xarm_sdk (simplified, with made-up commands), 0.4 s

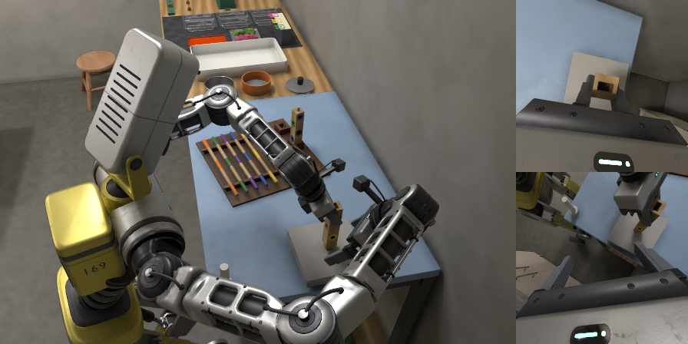R 417 -269 255, -25 47 -85, 89 46 0, 110. L 498 -131 155, 52 -12 -85, -23 -97 0, 29. Base. Camera -23 -724 1005, 34 66 -68, 89 -45 0
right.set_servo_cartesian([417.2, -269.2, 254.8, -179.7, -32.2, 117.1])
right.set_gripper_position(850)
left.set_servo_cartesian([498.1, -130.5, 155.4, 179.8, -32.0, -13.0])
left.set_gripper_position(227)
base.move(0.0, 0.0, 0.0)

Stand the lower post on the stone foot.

right.set_servo_cartesian([417.1, -269.2, 254.9, -179.7, -32.2, 117.1])
left.set_servo_cartesian([498.4, -130.8, 145.3, 180.0, -31.6, -13.1])
left.set_gripper_position(4)
